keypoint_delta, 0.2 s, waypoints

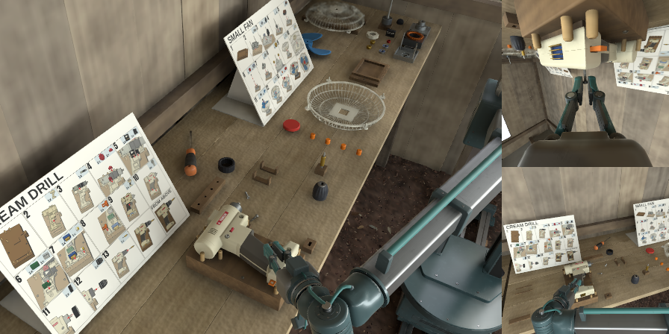R 86 796 617, -37 29 88, -92 0 -39, 8. Base. Camera 920, 3 67 74, 100 -5 0

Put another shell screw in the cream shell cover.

R500505500493502497507502503 B500500500
